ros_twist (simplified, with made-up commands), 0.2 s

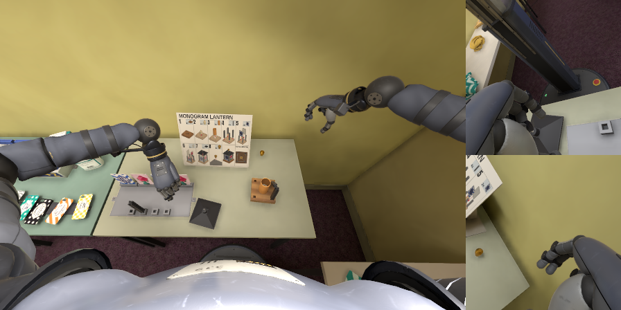R 575 -280 291, 0 0 -100, 87 50 0, 55, tips 15 12 124, 24 82 126, 7 82 125, -10 40 66, -21 39 59. L 352 237 169, 0 0 -100, 91 41 0, 30, tips 15 -16 125, 15 -78 125, 7 -44 74, -10 -40 66, -21 -39 59. Base. Camera 120 3 757, 55 2 -84, 4 -100 0

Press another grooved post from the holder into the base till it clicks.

right_twist: {linear: {x: 0.000, y: 0.000, z: 0.000}, angular: {x: 0.00, y: 0.00, z: 0.00}}
right_gripper: {position: 0.055}
right_thumb: {thumb_x: 0.000, thumb_y: 0.000, thumb_z: 0.000}
right_index: {index_x: 0.000, index_y: 0.000, index_z: 0.000}
right_middle: {middle_x: 0.000, middle_y: 0.000, middle_z: 0.000}
right_ring: {ring_x: 0.000, ring_y: 0.000, ring_z: 0.000}
right_little: {little_x: 0.000, little_y: 0.000, little_z: 0.000}
left_twist: {linear: {x: -0.062, y: 0.221, z: -0.004}, angular: {x: 0.01, y: -0.01, z: -0.57}}
left_gripper: {position: 0.029}
left_thumb: {thumb_x: 0.000, thumb_y: 0.000, thumb_z: 0.000}
left_index: {index_x: 0.000, index_y: 0.000, index_z: 0.000}
left_middle: {middle_x: 0.000, middle_y: 0.000, middle_z: 0.000}
left_ring: {ring_x: 0.000, ring_y: 0.000, ring_z: 0.000}
left_little: {little_x: 0.000, little_y: 0.000, little_z: 0.000}
cmd_vel: {linear: {x: 0.000, y: 0.000}, angular: {z: 0.00}}
